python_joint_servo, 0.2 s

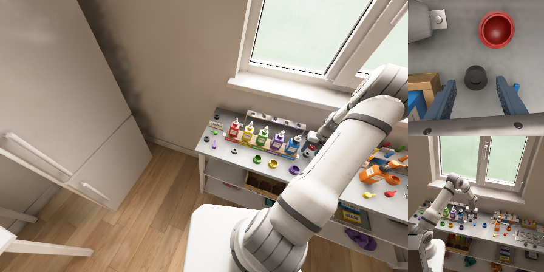R joints 36 47 97 0 36 -21, 517 -333 41, 0 0 -100, -25 -97 0, 54. Torso joints 526. Base. Camera -2 159 750, 61 7 -79, 12 -99 0
arm.servo_j([0.630, 0.819, 1.695, -0.002, 0.629, -0.372])
arm.gripper.move(0.054)
torso.move(0.526)
base.move(0.000, 0.000, 0.000)

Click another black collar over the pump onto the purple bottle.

arm.servo_j([0.631, 0.837, 1.695, -0.002, 0.611, -0.373])
arm.gripper.move(0.045)
